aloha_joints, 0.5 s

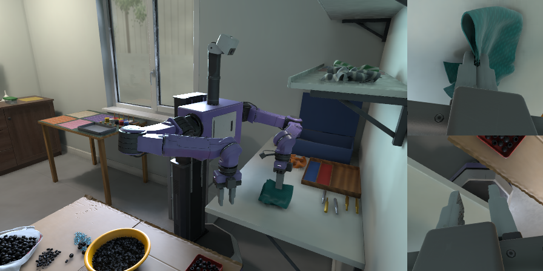R joints 145 80 35 131 -53 -101 111, 380 -307 111, 0 0 -100, -54 -84 0, 33. L joints 79 28 96 107 -70 -102 122, 449 9 68, 8 -13 -99, 21 -97 15, 5. Torso joints 692. Base. Camera 842 -967 651, -62 71 -33, 75 67 2
[1.384, 0.497, 1.667, 1.872, -1.221, -1.782, 2.131, 0.05, 2.531, 1.396, 0.614, 2.288, -0.917, -1.771, 1.935, 0.35, 0.692, 0.000, 0.000, 0.000]

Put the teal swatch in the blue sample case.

[1.551, 0.447, 1.632, 1.827, -1.012, -1.926, 2.210, 0.00, 2.537, 1.399, 0.616, 2.288, -0.910, -1.779, 1.937, 0.35, 0.690, 0.000, 0.000, 0.000]
